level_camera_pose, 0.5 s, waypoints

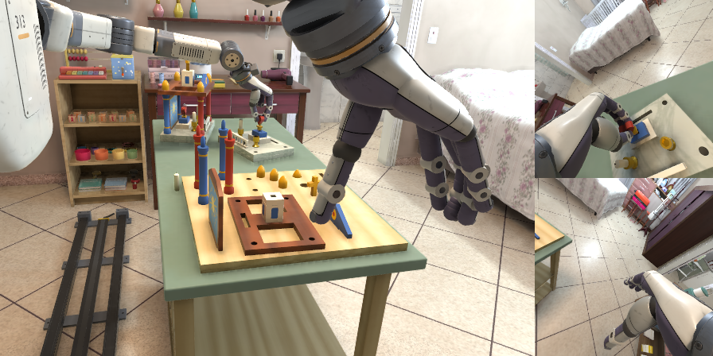R 109 152 325, 0 100 0, 97 0 26, 96, tips 15 -12 123, 21 106 124, 4 106 125, -13 107 122, -28 104 102. L -6 334 1333, 1 100 1, -82 2 -58, 9, tips 15 -34 124, 23 -57 126, 6 -58 125, -10 -41 61, -21 -40 55. Base. Camera 439, 2 38 93, 100 -5 0
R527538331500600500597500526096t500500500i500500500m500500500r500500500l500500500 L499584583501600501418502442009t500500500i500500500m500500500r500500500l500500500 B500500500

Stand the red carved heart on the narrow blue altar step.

L498585583501600502419502441000t501495499i499503499m500502499
